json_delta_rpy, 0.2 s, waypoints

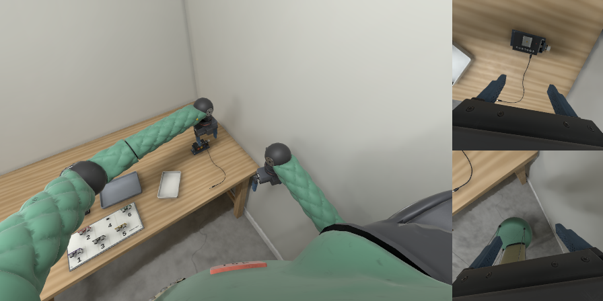R 448 -307 161, 0 0 -100, 0 -100 0, 110. L 788 -123 148, 0 0 -100, 29 -96 0, 85. Camera 135 -26 878, 59 -18 -78, -29 -96 0

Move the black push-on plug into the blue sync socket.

{"done": true}
